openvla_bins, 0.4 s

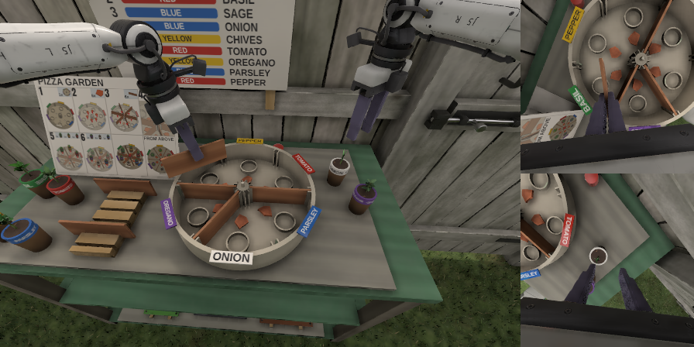R 261 -112 558, 0 70 72, 82 -41 40, 49. L -162 -51 544, 15 63 76, 50 62 -61, 5. Base. Head -5 46. Camera 524, 0 -69 -72

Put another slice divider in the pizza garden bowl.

128 128 128 128 128 128 97 203 116 139 127 93 93 0 128 128 128 128 128
